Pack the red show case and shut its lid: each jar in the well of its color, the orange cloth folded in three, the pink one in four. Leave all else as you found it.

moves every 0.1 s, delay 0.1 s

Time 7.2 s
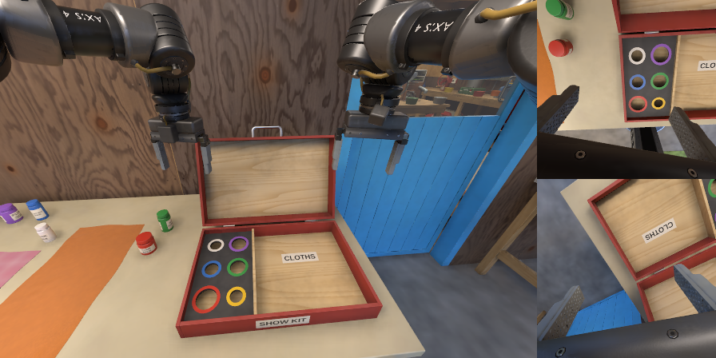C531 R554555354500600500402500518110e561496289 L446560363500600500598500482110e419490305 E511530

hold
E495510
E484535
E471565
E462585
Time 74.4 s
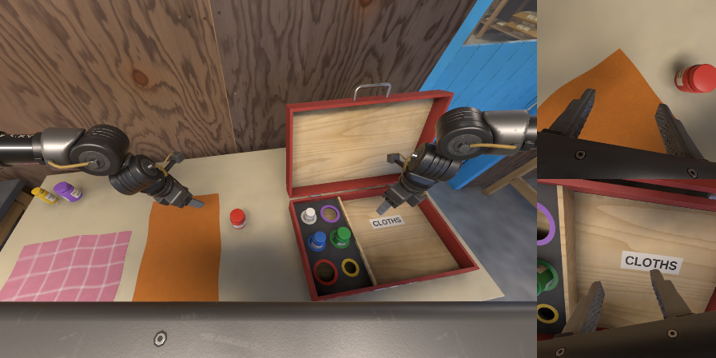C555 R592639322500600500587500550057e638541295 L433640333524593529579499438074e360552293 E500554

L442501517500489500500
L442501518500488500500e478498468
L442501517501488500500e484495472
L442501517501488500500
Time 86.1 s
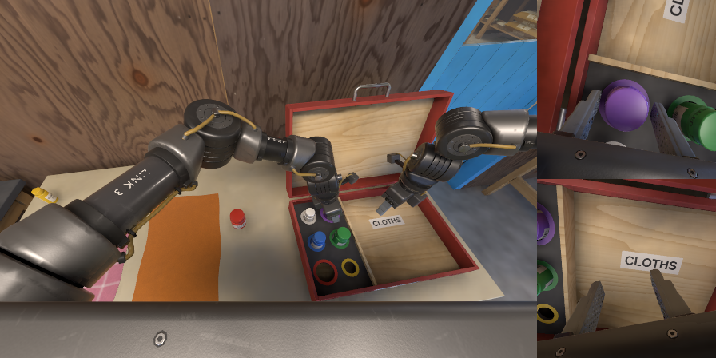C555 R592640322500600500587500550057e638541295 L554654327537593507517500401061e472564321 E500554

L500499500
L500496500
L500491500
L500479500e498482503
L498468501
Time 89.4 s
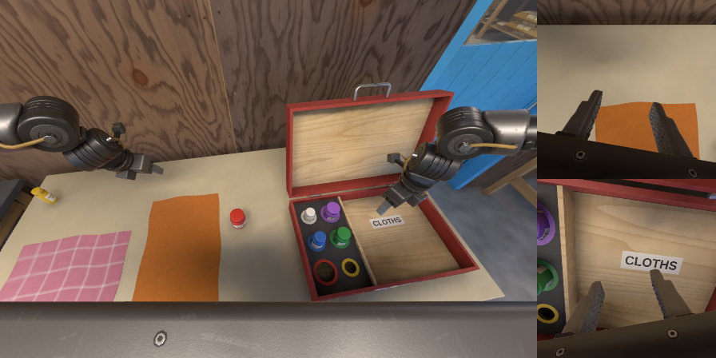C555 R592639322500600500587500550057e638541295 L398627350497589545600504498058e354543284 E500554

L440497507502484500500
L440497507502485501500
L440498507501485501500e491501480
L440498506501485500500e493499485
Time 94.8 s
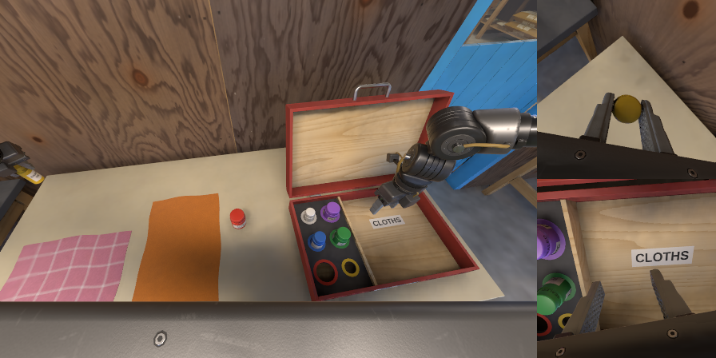C555 R586638321500600500597500526057e634541300 L307626350466586537574501567031e346548267 E500554

R483497497500519500500 L549499517500520499500
R483497497500519500500 L549500517500520499500
R483497496500520500500 L548500517500520499500
R483497496500520501500 L549500516500520500500e503495506
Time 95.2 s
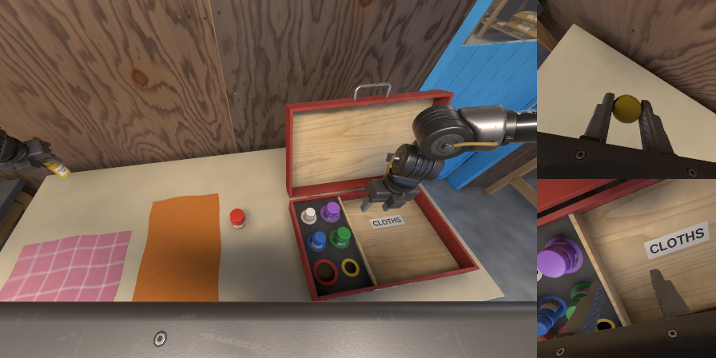C555 R579637320500600500600500498057e629540304 L327626357478587545590500543031e346548267 E500554

R483497497500520501500 L549499515500520500500e504493510
R483498497500520500500 L550499516500521500500
R482498496500520500500e483495513 L549499516500520500500
R482497497500520500500 L548500516500520499500
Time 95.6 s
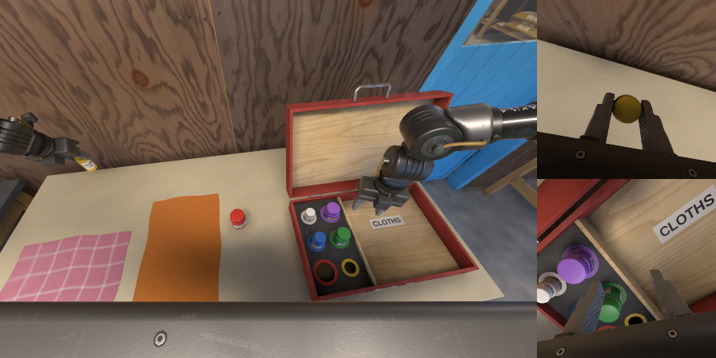C555 R571636318500600500595500469057e624539309 L347626364492587549599501515031e347546272 E500554

R482496497500520500500 L548500515500520499500
R483497496500520500500 L549500514500520500500
R483497496500520500500 L550499513500520500500
R483497497500520501500 L549499511500520500500e511496520
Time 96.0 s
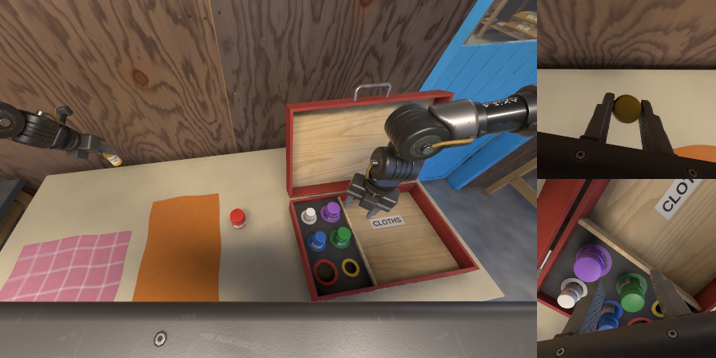C555 R564635317500600501583500444057e617538314 L367626370506587550599501487031e351546279 E500554

R483497497500520501500 L549499507500520500500e510493517
R483498496500520500500 L547499501500520500500
R482497496499520500500 L546499493500520500500
R482496496500520500500 L545499486500520499500
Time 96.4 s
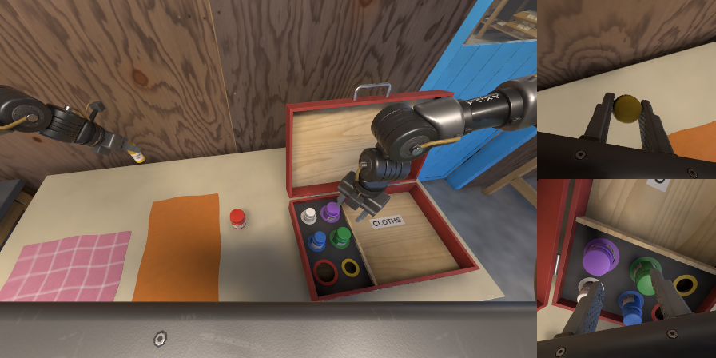C555 R557634315500600501563500423057e610537318 L387625372520587546591501459031e355544285 E500554

R483497497500520500500 L544500480500520499500
R483497496500520500500 L544499476500520500500
R483497497500520500500 L544499473500520500500e502495502
R483497497500520500500e481495508 L543499473500520500500
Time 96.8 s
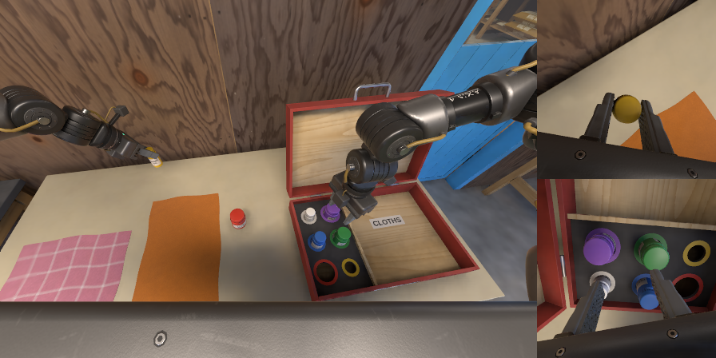C555 R550632314500600500539500408057e603536321 L405625364532587538576501435031e355543286 E500554

R483497496500520501500e482494507 L544499472499520500500
R483497496500519501500 L543499473499520500500
R485498497500517500500 L542500472500520499500
R488498498500514500500 L543500472500520499500
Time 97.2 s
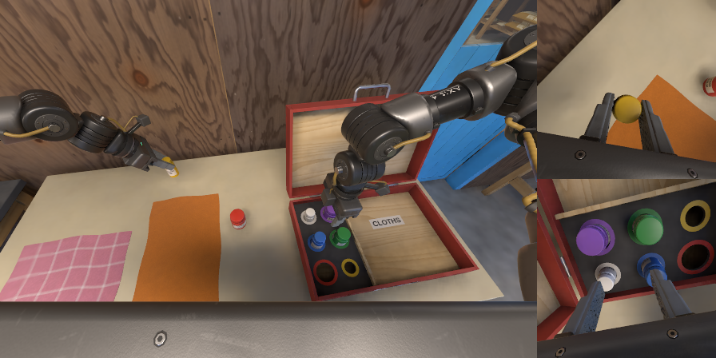C555 R543632313500600501512501401057e595535324 L423626352541587528555501416031e358542289 E500554

R492498498500509500500 L543500471500520500500
R496499499500504500500 L543499472500520500500
R499500500500502500500 L543499472499520500500
L542499472499520500500
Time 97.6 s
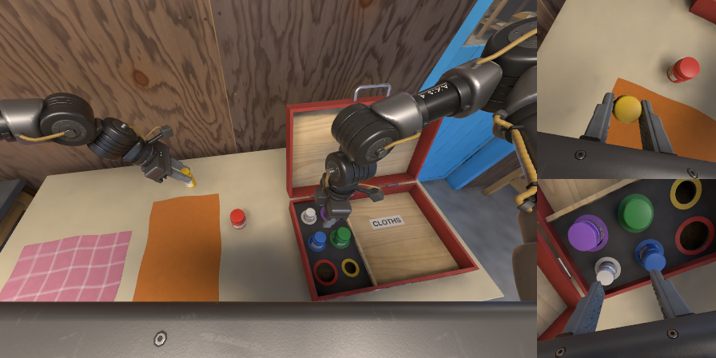C555 R540631312500600501500501400057e592535325 L441626341547587515529501404031e363542296 E500554

L542500472500520500500
L541500472500520500500e525497524
L539499473500518499500e527495523
L535499476500517499500e526496521
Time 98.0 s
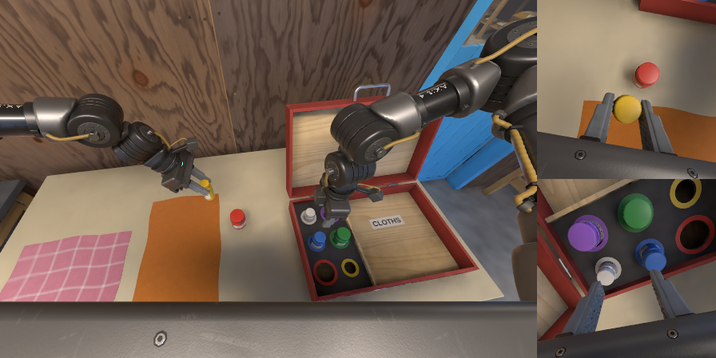C555 R540631312500600501500501400057e592535325 L458626329549587501500500400031e373540306 E500554

L527499481500513500500e522498517
L518499487500509500500e514501511
L509499493500505500500e509500506
L503500497
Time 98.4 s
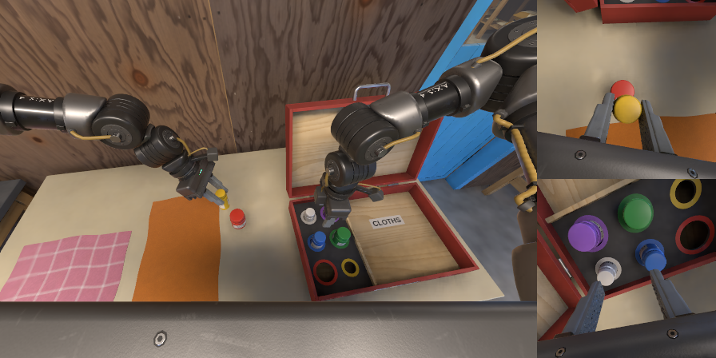C555 R540631312500600501500501400057e592535325 L468625322549587493484501401031e379540311 E500554

hold
hold
hold
B500500502
B500500507
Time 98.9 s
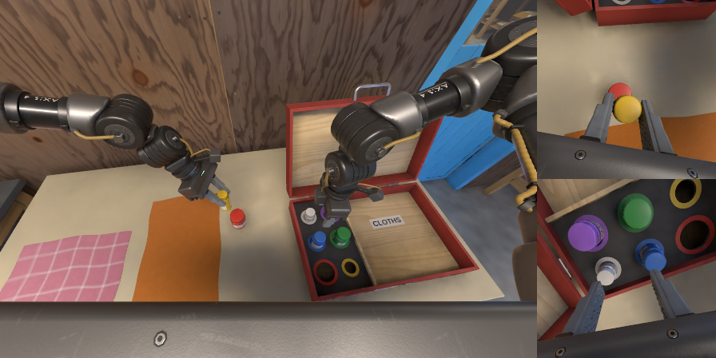C555 R540631312500600501500501400057e592535325 L469625322549587492483500401031e380540311 E500554

B500500516
B500500525
B500500533
B500500540
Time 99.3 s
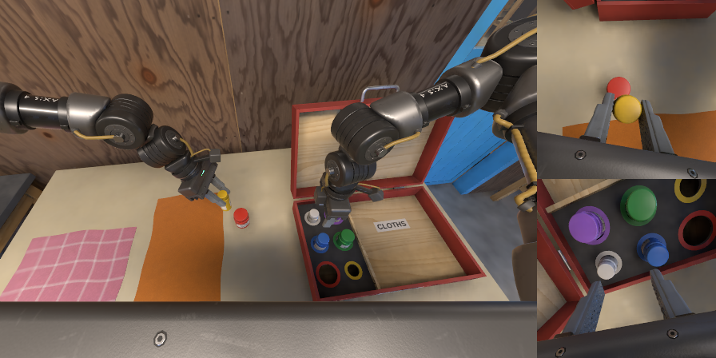C555 R540631312500600501500501400057e591535326 L469625322549587492483500401031e378540310 E500554

R499500500 B500500548
L499500499 B500500554
B500500560
B500500566
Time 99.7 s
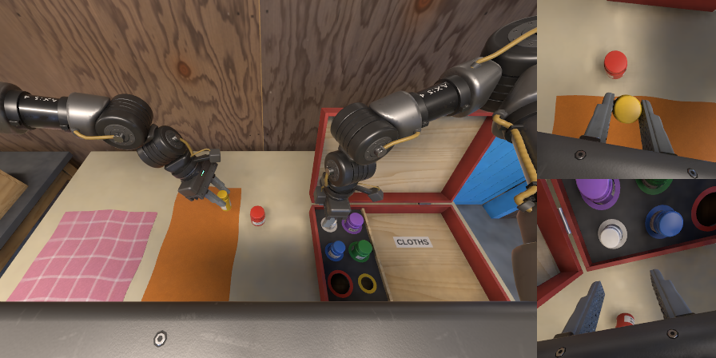C555 R539631312500600501500501400057e589535327 L468625322549587492483500401031e377540308 E500554

R499499500500499500500 L499499500 B500500572
B500500574
L499499500500499500500 B500500578
R500500499 B500500580
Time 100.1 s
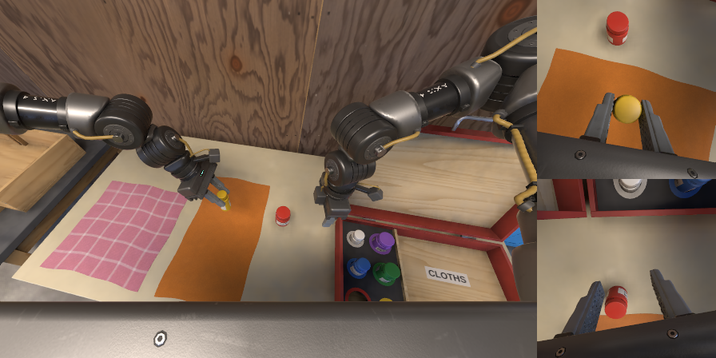C555 R539631312500600500501500400057e589535327 L468625322549587492483500401031e377540307 E500554

L500500499 B500500582
B500500583
B500500584
B500500582
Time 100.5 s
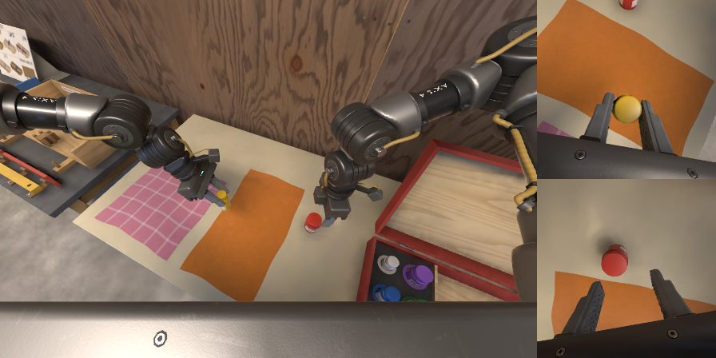C555 R539631312500600500501500400057e589535328 L468625322549587492484500401031e376540307 E500554

B500500582
B500500578
B500500575
B500500570
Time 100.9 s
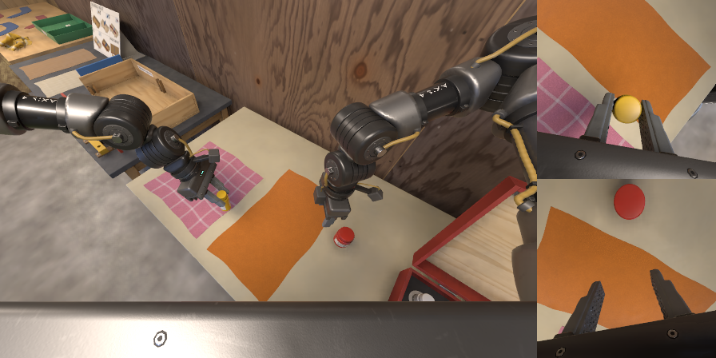C555 R539631312500600500501500400057e589535327 L468625322549587492484500401031e377540308 E500554

B500500566
B500500560
L501499500 B500500553
B500500547
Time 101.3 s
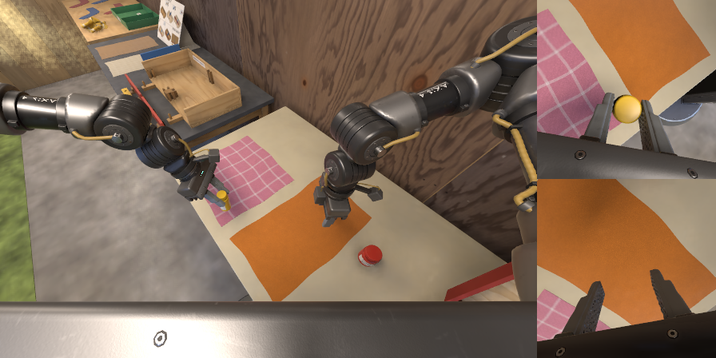C555 R540631312500600500501500400057e590535327 L468625322549587492484500401031e378540309 E500554

B500500539
L501500500 B500500531
B500500523
R502500500 L501500500500501500500 B500500515
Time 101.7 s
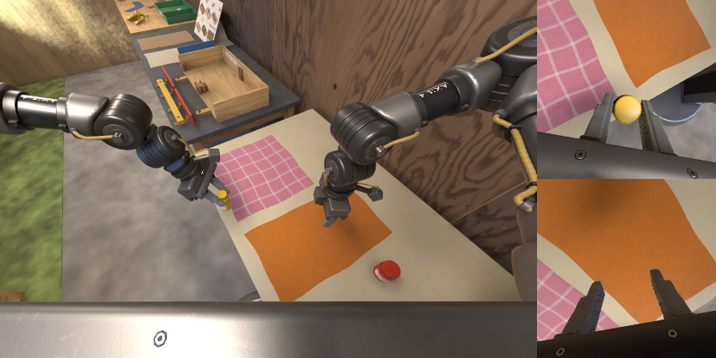C555 R540631312500600500501500400057e591535326 L468625322549587492484500401031e379540310 E500554

R502500499500501500500 L501500500 B500500507
B498500497
B494500487
L501499499 B489500475
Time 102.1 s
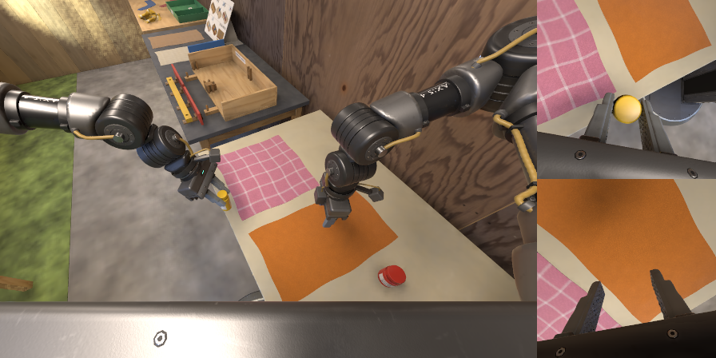C555 R540631312500600500500500400057e593535323 L469626322549587492483500401031e380540311 E500554

B484501464
L502498498 B479501454
B475501446
R501500499 B471502439
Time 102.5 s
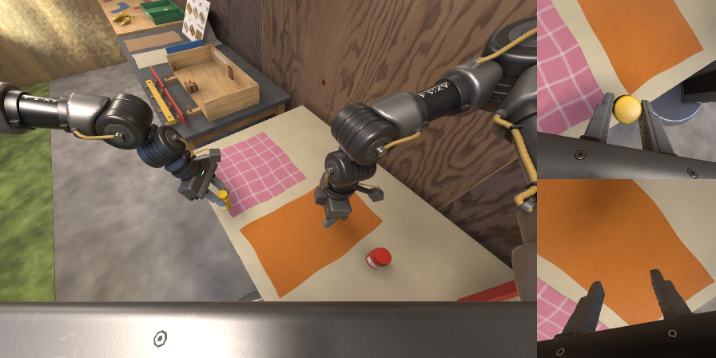C555 R540631312500600500500500400057e595535321 L469625322549587492483500401031e382540312 E500554

R501500499 L500500499 B468502431
L501500499 B466502427
B465503425
R500499499 B464503422
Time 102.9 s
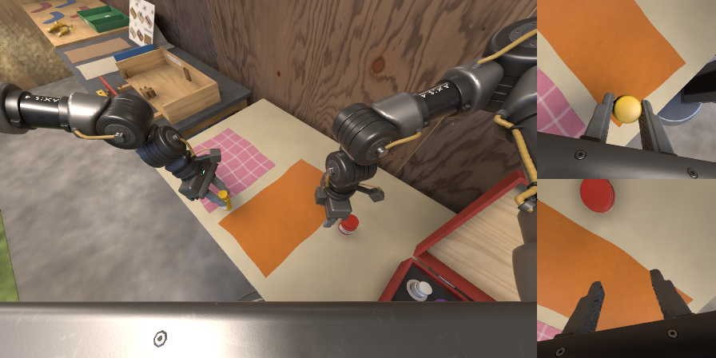C555 R540631312500600500500500400057e596535320 L469625322549587492483500401031e383540313 E500554

B464503423
B463503423
B465503425
B467502430
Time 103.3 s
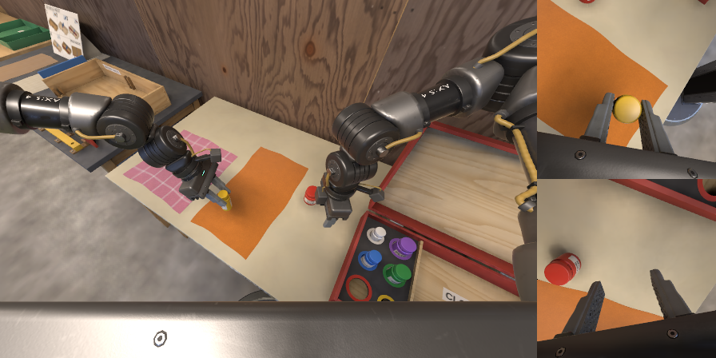C555 R540631312500600500500500400057e596535320 L469625322549587492483500401031e383540313 E500554

B470502437
B473502443
R498500501 B477502449
L499500500 B482501461
